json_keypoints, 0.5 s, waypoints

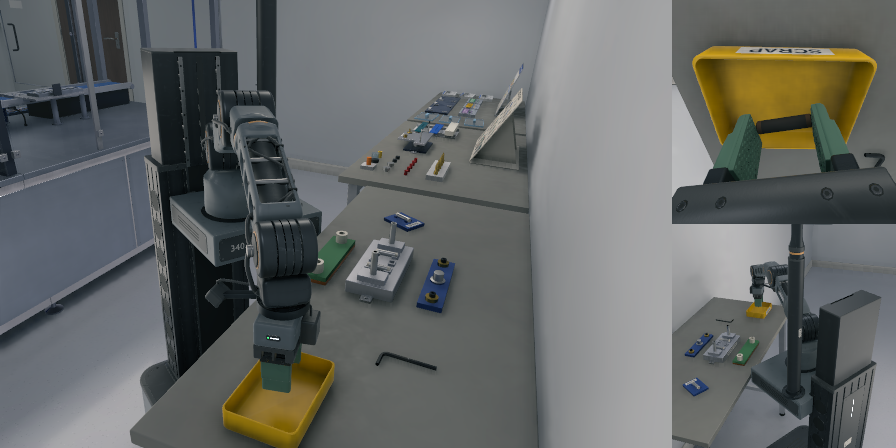R 639 -206 66, 0 0 -100, -69 72 0, 49. Base. Camera 1076 -477 520, -71 57 -41, 60 79 6
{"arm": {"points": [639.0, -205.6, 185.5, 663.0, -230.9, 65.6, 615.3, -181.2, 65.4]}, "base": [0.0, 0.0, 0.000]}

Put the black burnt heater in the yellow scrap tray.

{"arm": {"points": [639.0, -204.8, 149.6, 660.9, -227.7, 29.8, 618.0, -183.0, 29.4]}, "base": [-0.2, 0.0, 0.000]}
